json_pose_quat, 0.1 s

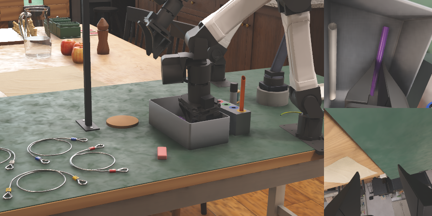R 303 -296 108, 63 5 -78, 0 100 6, 75. L 339 157 21, -12 -17 -98, -98 -17 14, 13. Camera 858 1437 505, -31 -90 -31, -95 32 2
{"right": {"position": [0.303, -0.296, 0.108], "rotation": [0.333, 0.011, 0.942, 0.031], "gripper": 0.075}, "left": {"position": [0.339, 0.157, 0.021], "rotation": [0.104, 0.764, -0.637, 0.011], "gripper": 0.013}}

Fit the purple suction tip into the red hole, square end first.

{"left": {"position": [0.348, 0.159, 0.020], "rotation": [0.091, 0.761, -0.641, 0.047]}}
